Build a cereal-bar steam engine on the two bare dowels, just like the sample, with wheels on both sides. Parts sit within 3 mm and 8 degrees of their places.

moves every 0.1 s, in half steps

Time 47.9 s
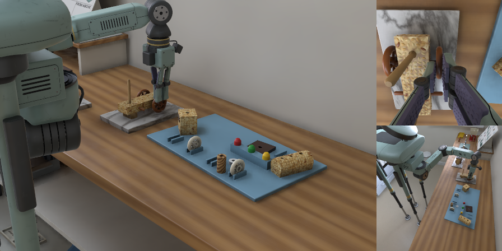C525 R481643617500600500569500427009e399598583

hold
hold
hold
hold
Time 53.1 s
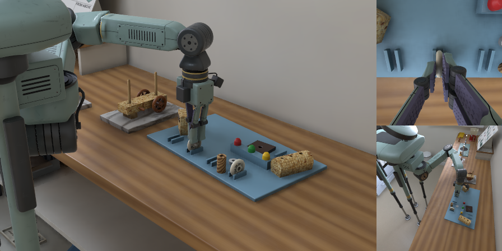C525 R507647556500600500562500422009e421588585

R500478500500500500508
R498466501
R494456506
R487452517500498500500
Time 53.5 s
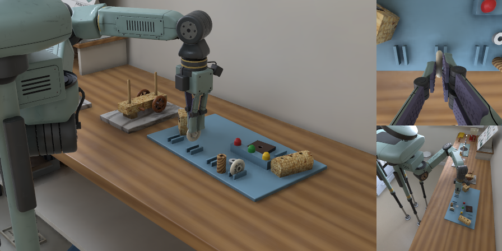C525 R506639557500600500562500422009e420585584

R476454530
R465458543498498501500
R456466556
R449468567501498502500
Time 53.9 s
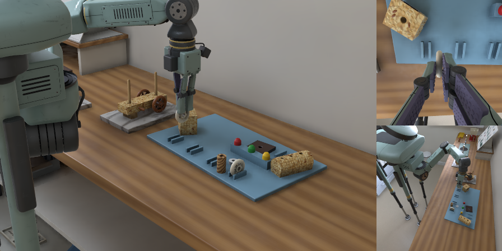C525 R498630568500600499563499423009e411584582

R443466573501496502500e443512489
R439464577
R440466576500498500500
R439464577
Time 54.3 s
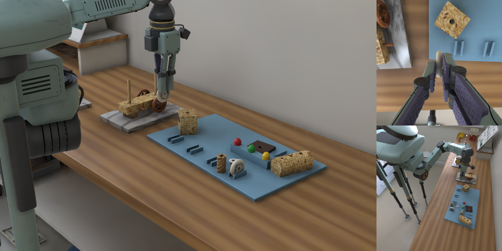C525 R485622585501600499565499424009e399587579

R439464577503496501500
R439466577501496502500e465482476
R439466577501496502500e470470471
R439474577e476482479
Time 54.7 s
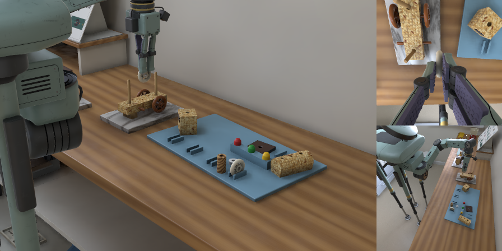C525 R471615602500600500567500426009e391584574

R438482580503498501500
R440492576500496500500
R447500568
R458506555
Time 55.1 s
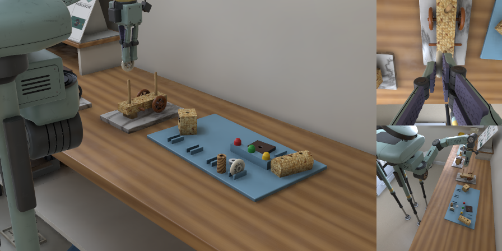C525 R458613618501600499568499427009e388585573

R467508542
R478510529e495498496
R484512521e496490493
R492506509e497494495
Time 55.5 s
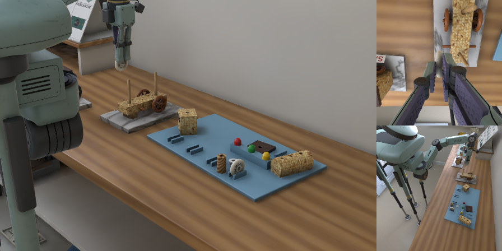C525 R454615624500600499568500427009e386585572

hold
hold
hold
R501514502
R501530502
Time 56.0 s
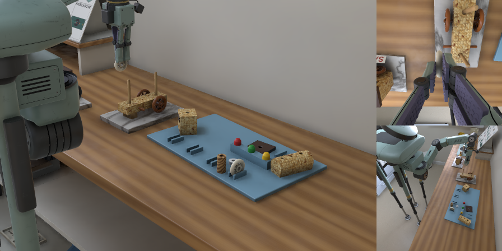C525 R454616624500600500568500427009e386586572

R500548500
R500562500
R500574500
R502580499
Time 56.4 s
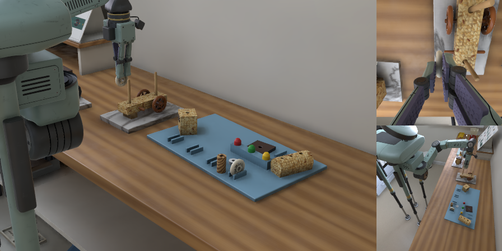C525 R454630624500600500568500427009e383592573

R500570500
R500556500
R500538500
R501528497
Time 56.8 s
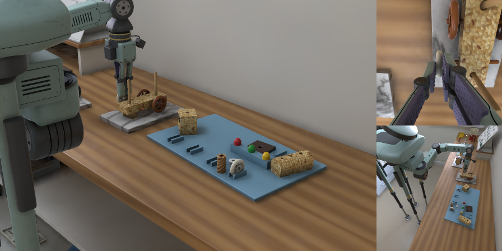C525 R454643624500600500568500427009e381598573

R504514495
R507504492
R508500491
R508500491
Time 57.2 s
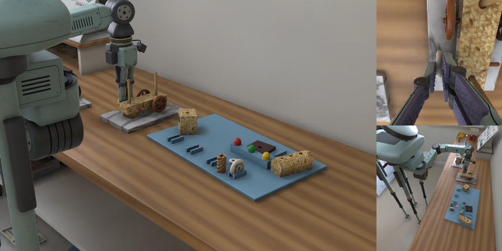C525 R455644622500600500568500427009e381599573

R509500492
R510500489500500500500
hold
hold
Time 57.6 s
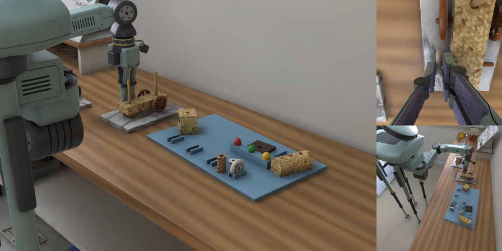C525 R457644620500600500568500427009e381599573

hold
hold
hold
hold
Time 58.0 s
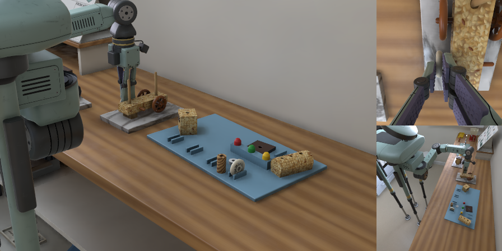C525 R457644621500600500568500427009e381599573

R500500500500500500510
R500500500500500500503
hold
hold
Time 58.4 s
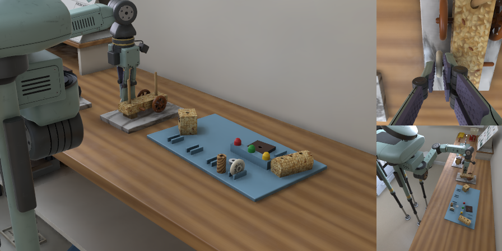C525 R457644621500600500568500427012e381599573

hold
hold
R500486500
R500470500
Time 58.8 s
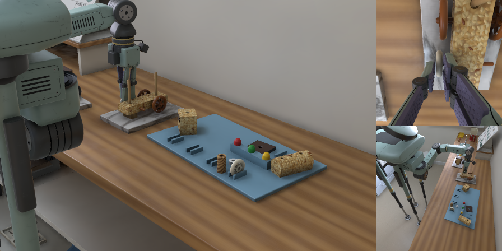C525 R457643621500600500568500427012e381598573

R500450500
R500434500
R500424500
R502424499
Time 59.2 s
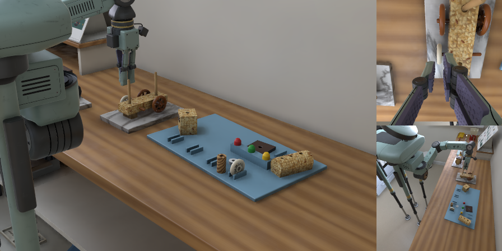C525 R457630620500600500568500427012e383591572

R508436493
R515450482500500500506
R524474470
R531492459500502500500
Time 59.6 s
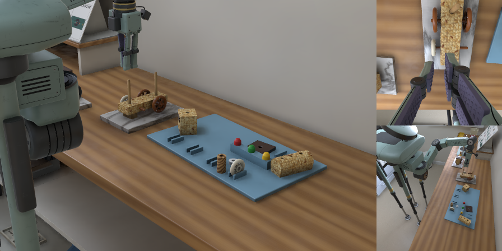C525 R460619617500600500568500427018e386585572

R543506447
R552514435
R559516426500502500500
R564518419
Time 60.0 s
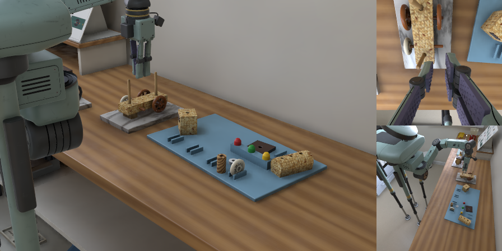C525 R470621603500600501567500426018e389584573

R566518418
R566518418497502499500
R564518419
R564518419500502500500
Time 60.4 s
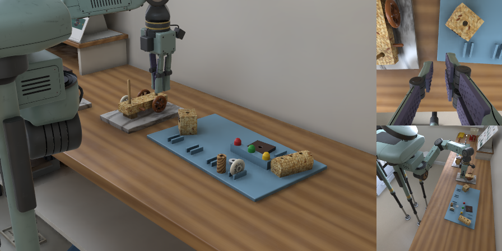C525 R485625585500600500566500425018e397581575

R563518422500502500500e554496522
R564518419499502498500e566520533
R564518419499502498500e571518530
R566518418499504498500
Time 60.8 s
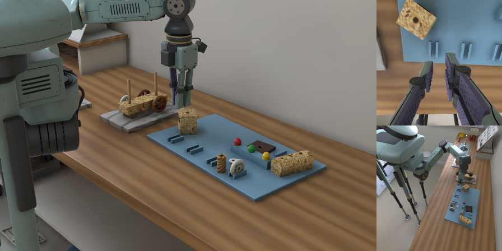C525 R499629567500600501565501424018e411582581

R566518418e584506518
R564518419e592518518
R566520418498502501500e596508509
R565520421e594498498
